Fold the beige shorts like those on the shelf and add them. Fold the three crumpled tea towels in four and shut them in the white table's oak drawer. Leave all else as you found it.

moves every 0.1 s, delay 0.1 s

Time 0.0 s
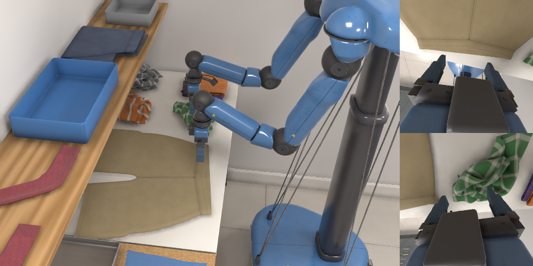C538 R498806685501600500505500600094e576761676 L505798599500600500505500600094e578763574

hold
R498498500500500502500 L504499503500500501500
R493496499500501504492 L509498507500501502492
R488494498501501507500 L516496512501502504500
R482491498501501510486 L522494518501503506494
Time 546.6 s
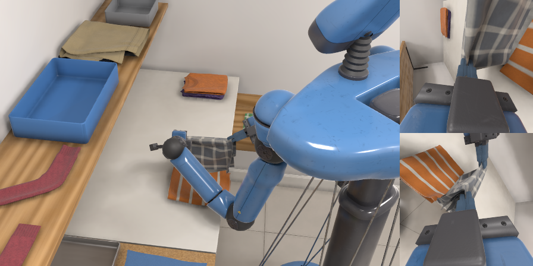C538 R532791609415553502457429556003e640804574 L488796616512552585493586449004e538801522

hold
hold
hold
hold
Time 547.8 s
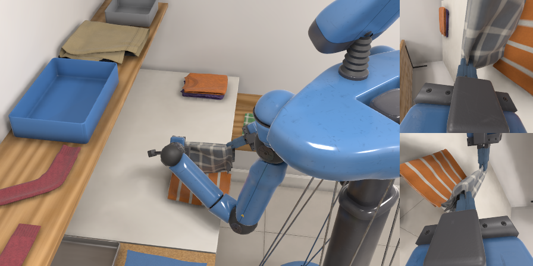C538 R530794600414551503456423547003e645803572 L486799607512552585493586449004e541802518

R497506479505495501500 L497503480499500500500
R497506479505495501500 L497503481498500501500
R497507480506496501500 L497504482498500501500
R498509481506496502500 L498506482497499500500
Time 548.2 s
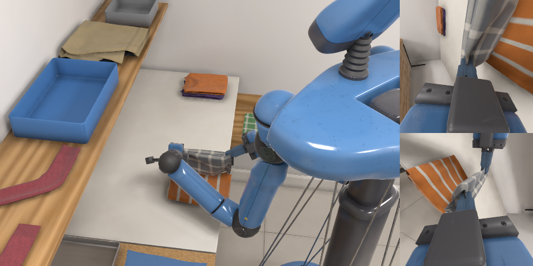C538 R529797591413550501454419537003e649803572 L485800598511554584493584447004e543802516

R499510481506495502500 L498507482496499500500
R499510482507495502500 L498508483496499500500
R498510484506496501500 L498508485496499500500
R499509488504497501500 L498507489497500501500
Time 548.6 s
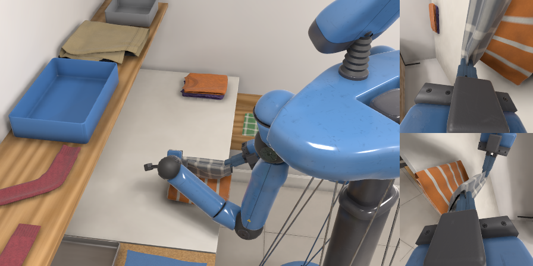C538 R528801583412548500454415527003e653803572 L484803592510558581494582442004e544803514

R499506492503497501500 L498505493498500501500
R500503496
L500500499
hold
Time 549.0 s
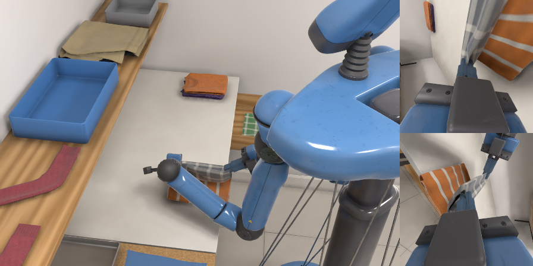C538 R528803581412547499454414523003e655803572 L484805589509560579493580440004e545803514

R500499500501500500500
hold
hold
hold
R500502498501499500500 L500502498499500500500
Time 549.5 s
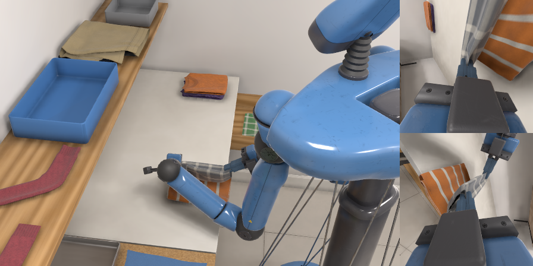C538 R527803581412547499454414522003e654803572 L484805589509560579493580440004e545803514

R500505495502498500500 L499504495
R500508492504498501500 L499507493498499500500
R500511490505497501500 L499509491496499500500
R500513489506496501500 L499511490495499501500
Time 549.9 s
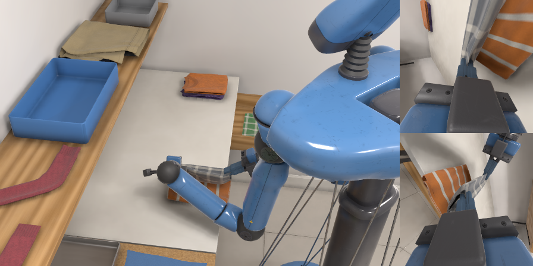C538 R527807577411546499454413516003e656802573 L483808586509563577493578437004e546803513

R499514490506496501500 L499513490495499501500
R499514490505496501500 L499514490495499500500
R500515490505497501500 L499514490496499500500
R500516491504497500500 L498515491496499501500
